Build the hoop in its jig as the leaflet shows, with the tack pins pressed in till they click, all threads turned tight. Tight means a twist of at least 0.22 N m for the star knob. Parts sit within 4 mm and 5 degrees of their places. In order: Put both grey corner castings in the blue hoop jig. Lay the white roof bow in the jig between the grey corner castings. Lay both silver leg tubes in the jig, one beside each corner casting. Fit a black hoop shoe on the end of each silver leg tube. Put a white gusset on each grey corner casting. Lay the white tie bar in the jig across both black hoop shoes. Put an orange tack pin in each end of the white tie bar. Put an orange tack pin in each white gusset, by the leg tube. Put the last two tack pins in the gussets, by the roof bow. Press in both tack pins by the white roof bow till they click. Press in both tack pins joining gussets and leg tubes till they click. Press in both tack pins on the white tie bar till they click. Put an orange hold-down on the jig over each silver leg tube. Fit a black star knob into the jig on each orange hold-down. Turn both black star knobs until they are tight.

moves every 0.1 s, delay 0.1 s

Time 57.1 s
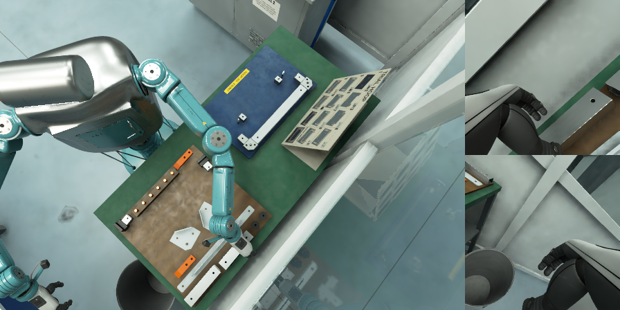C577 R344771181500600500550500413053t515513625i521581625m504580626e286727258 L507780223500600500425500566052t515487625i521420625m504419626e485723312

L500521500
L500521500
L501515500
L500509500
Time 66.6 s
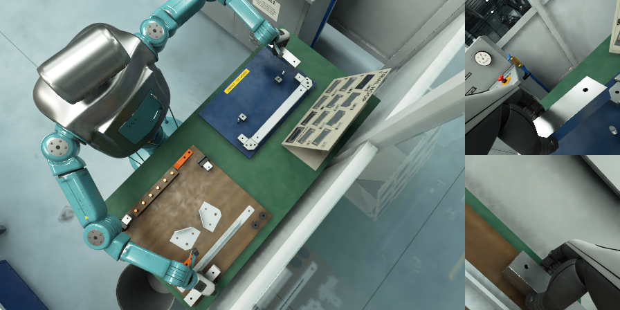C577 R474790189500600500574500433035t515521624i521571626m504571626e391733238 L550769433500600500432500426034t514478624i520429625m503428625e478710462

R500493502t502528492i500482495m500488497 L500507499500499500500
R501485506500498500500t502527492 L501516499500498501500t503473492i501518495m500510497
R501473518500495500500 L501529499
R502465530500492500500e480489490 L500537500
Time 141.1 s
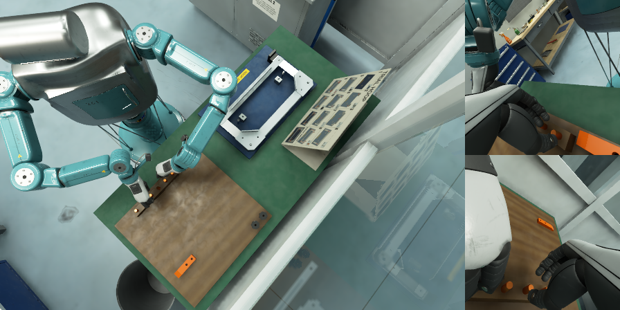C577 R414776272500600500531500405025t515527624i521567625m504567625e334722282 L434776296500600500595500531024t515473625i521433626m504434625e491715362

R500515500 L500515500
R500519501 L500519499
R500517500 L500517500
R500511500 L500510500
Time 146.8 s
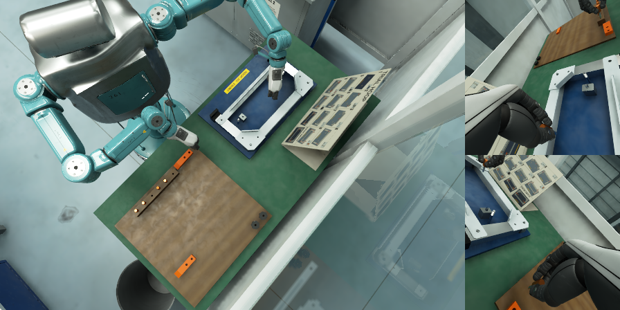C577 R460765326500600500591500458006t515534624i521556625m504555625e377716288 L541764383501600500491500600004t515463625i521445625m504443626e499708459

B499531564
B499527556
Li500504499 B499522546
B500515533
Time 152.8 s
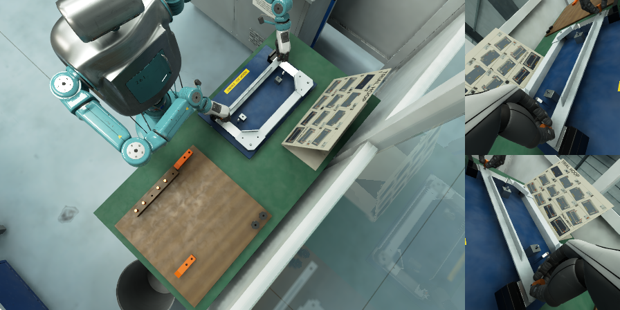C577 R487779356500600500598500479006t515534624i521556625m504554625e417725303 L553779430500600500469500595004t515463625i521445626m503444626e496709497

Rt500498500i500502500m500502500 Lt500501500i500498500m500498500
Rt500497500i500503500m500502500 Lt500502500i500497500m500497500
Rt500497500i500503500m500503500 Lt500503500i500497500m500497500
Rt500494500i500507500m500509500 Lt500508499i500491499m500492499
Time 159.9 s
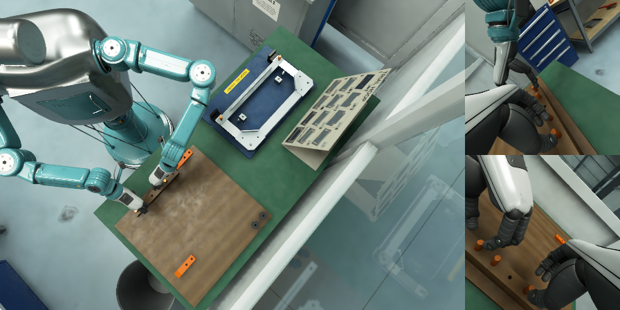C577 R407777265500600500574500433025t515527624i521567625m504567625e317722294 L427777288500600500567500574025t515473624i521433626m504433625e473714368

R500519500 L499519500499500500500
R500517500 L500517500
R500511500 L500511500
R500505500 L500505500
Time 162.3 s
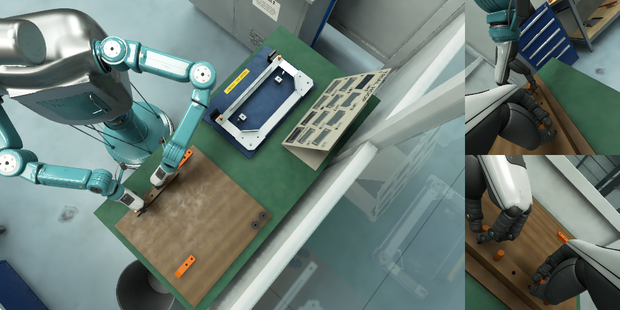C577 R406779265500600500574500433004t515535625i521554626m504556626e316723293 L428778288500600499567500575005t515464624i521446625m504443625e473715369

R462465500500504500500t500507498i500497499m501497499 L538465498500491500500
R454478500500505501500 L549479497501488500500
R454490500500505501500i500496499 L555490497501487500500
R465497500i499496498m500496498 L557497498500486500500
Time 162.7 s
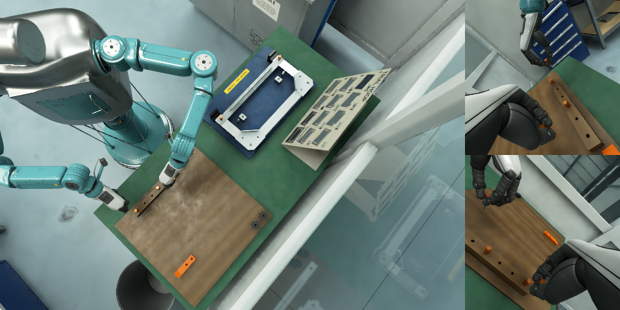C577 R392764265500600499570499429004t515536625i521554626m504557626e301716287 L443764287500600500557500582005t515464624i521446625m504443625e475710375

R478500500501502500500 L557499498500486500500t500494498
R490501500 L554500497500487499500i500503499
Re499496499 L549501497500488499500
R500500500 L536501498500491499500e500497499
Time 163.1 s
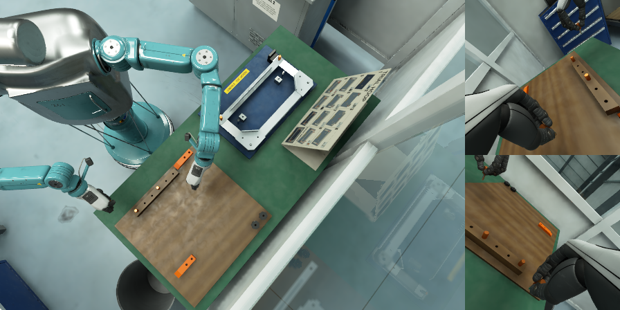C577 R381763265501600500568499426004t515536625i521554625m504556626e290716285 L467763286500600500539500592004t516464624i521446625m504443625e475710379

R500499500500500501500 L522500499500494500500i499503499m501503499
L510499500
hold
L500500500500500499500
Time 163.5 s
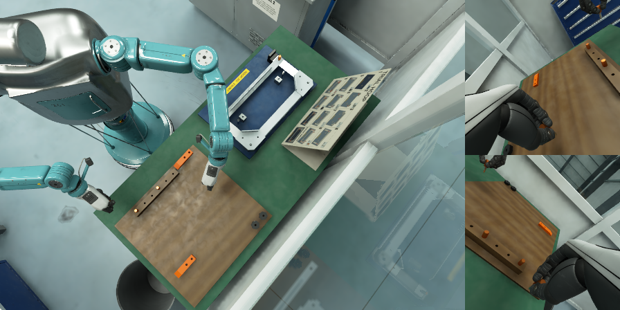C577 R381763265500600500568500426004t515536625i521554625m504556626e291715285 L478763286499600500530500595004t516463624i521447625m504442625e475710378

hold
hold
B500501501
B501506507
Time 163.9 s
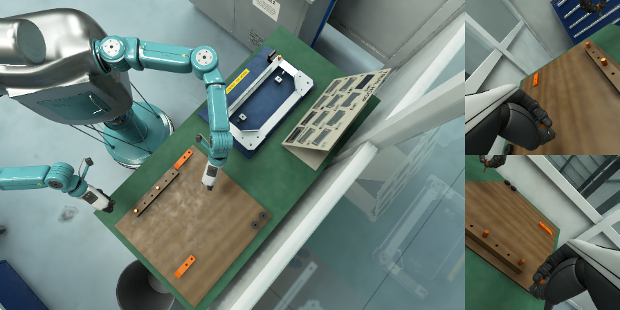C577 R381763265499600500568500426004t515536625i521554625m504556626e291715285 L478763286500600500530500595004t515463624i521447625m504442625e475710378

B503514518
B504524532
B505533544
B506541553
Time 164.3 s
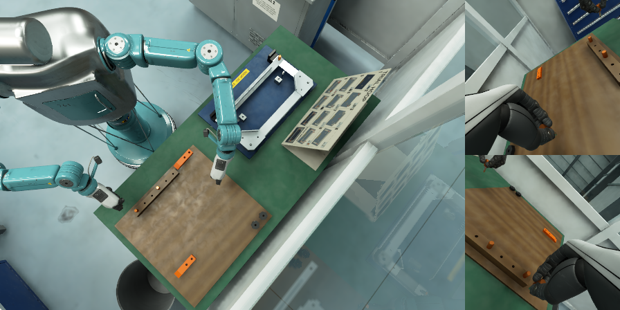C577 R393763267500600500572500430004t515536625i521554625m504556626e303715283 L489763294501600500525500597004t515463624i521447625m504442625e482710386

B507548561
B507552568
B507555572
B507556573
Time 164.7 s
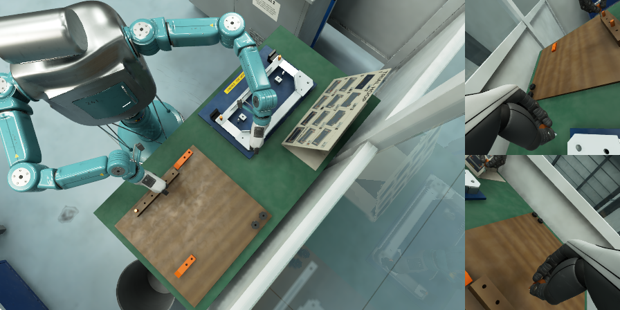C577 R436763282500600500583500445004t515536625i521554625m504556626e344715281 L525763326500600500506500600004t515463624i521447625m504442625e501710415

B507555571
B506551567
B506547562
B506541554
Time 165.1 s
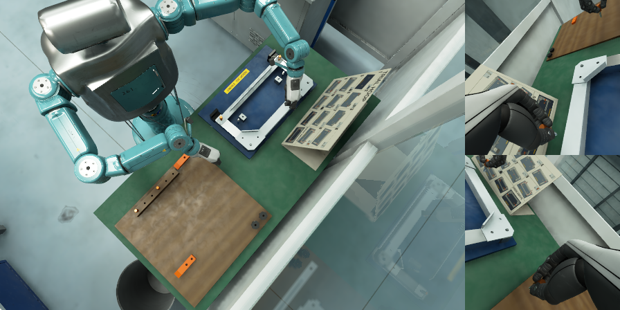C577 R482764311499600500594501465004t515536625i521554625m504556626e393715288 L559764373500600500484500599004t515463624i521447625m504442625e515710454

Lm500504498 B505533543
B504524532
B502514519
R499500499 B501505507
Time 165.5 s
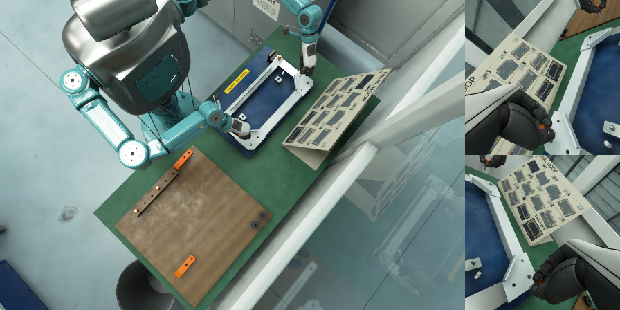C577 R508763334499600499598501478004t515536625i521554625m504556626e422715299 L575764406500600500470500596004t515464624i521447625m504443625e520710480

R499500499501500499500
hold
hold
hold
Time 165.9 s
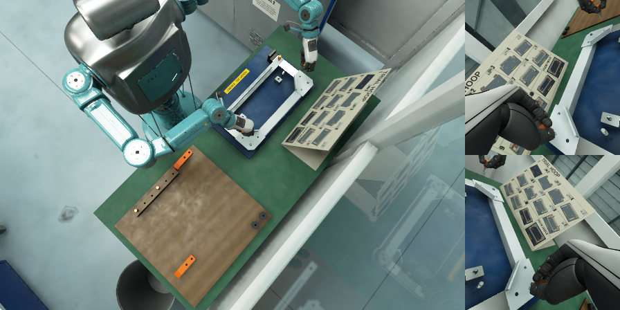C577 R509763335500600500598500479004t515536625i521554625m504556626e424715299 L576763408500600500469500595004t515464624i521447625m504443625e520710482

R501505500 L501505501
R502511500 L502510500
R502518501 L502518500
R501523501 L501524501
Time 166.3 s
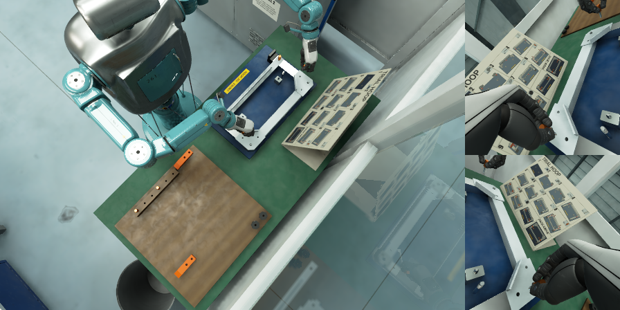C577 R510766335500600500598500479004t515536625i521554625m504556626e424716300 L576765409500600500469500595004t515464624i521447625m504443625e521710482

R500520500 L500521501
R500513500 L500514500
R500506500
R500502500 L500502500
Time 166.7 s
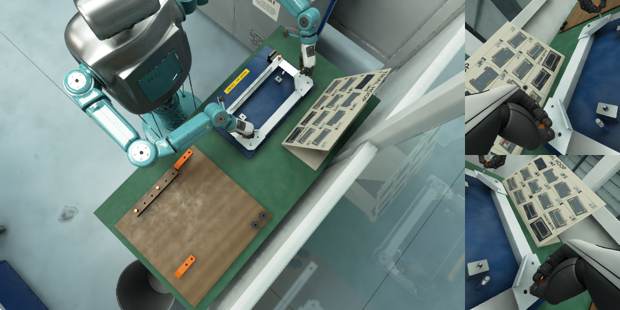C577 R510774336500600500598500479004t515536625i521554625m504556626e424721301 L577774409500600500469500595004t515464624i521447625m504443625e521712481

hold
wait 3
R499499500 L499500499
hold
hold
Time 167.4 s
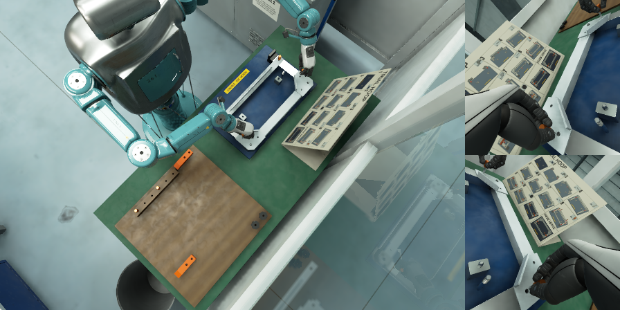C577 R510774336500600500598500479004t515536625i521554625m504556626e424721301 L576774409500600500469500595004t515464624i521447625m504443625e521712481

R500500499
hold
Rt500508497i500497499 Lt499495498i500502499m500504498
R500503500 L500503499
R499507499 L500506499
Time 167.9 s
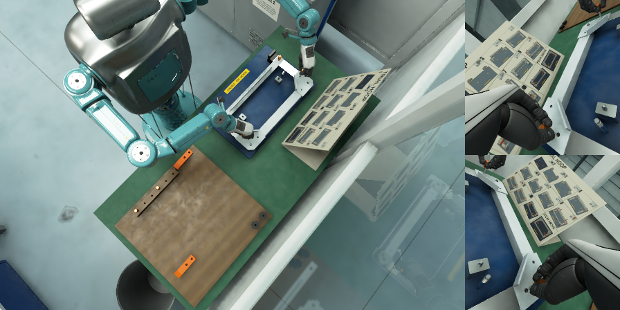C577 R510774335500600500598500479004t515536624i521554625m504556626e424721300 L576774409500600500469500595004t515464624i521447625m504443625e521712481

R499510499 L500509499
R500510500 L500510500
R500509500 L500509500
R500507500 L500507500
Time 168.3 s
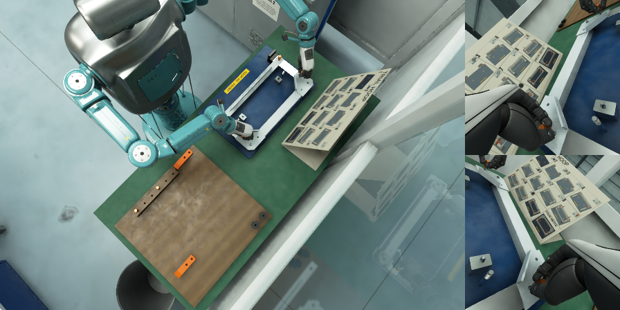C577 R510778335500600500598500479004t515537624i521554625m504556626e424723301 L576778408500600500469500595004t515464624i521447625m504443625e521713480

R500506500 L500505501
R500504500500500501500
hold
Rt499506498
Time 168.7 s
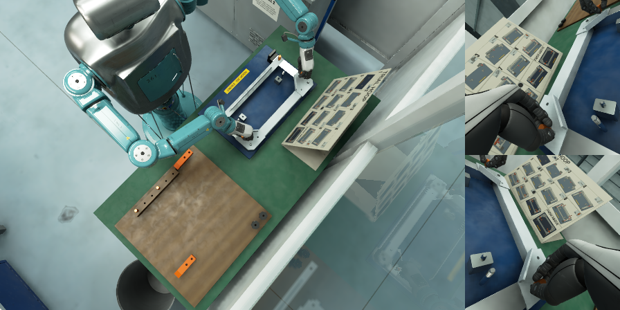C577 R510779335500600500598500479004t515537624i521554625m504556625e424724301 L576779408500600500469500595004t515464624i521447624m504443625e521714480

hold
L500501500
L500501498
hold
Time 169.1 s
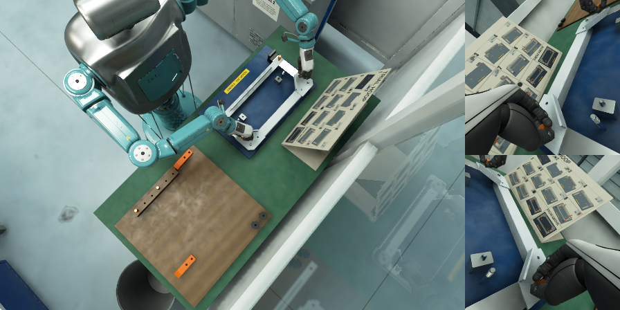C577 R510779335500600500598500479004t515536624i521554625m504556625e424724301 L576779408500600500469500595004t515464624i521447624m504443625e521714480

L501501499
L502501501
L501502502
hold
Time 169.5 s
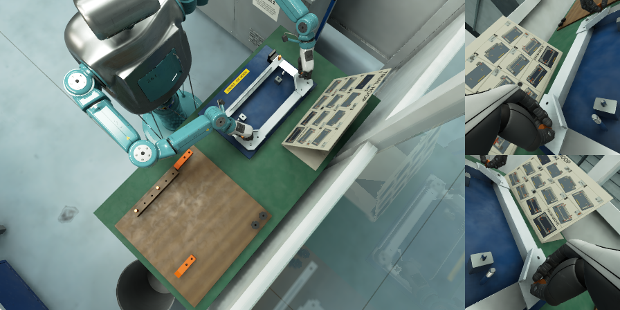C577 R510779335500600500598500479004t515536624i521554625m504556625e424724301 L577779408500600500469500595004t515464624i521447624m504443625e522714480

L499501502
L498501501
hold
L499501499
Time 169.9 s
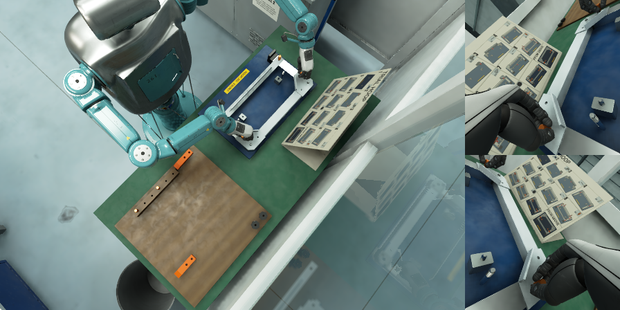C577 R510779335500600500598500479004t515536624i521554625m504556625e424724301 L576780409500600500469500595004t515464624i521447624m504443625e521714480

L499501499
L500502498
L501502498
hold
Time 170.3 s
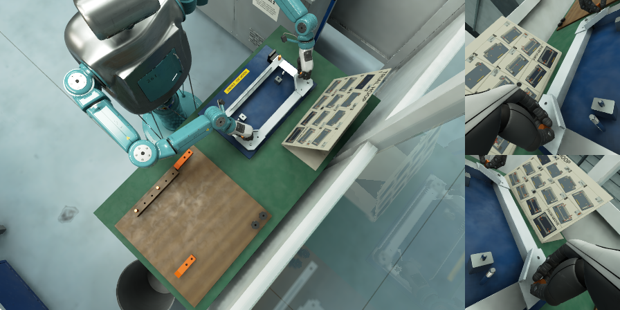C577 R510779335500600500598500479004t515536624i521554625m504556625e424724301 L576780408500600500469500595004t515464624i521447624m504443625e521714480

L501501501
hold
hold
Li500501500
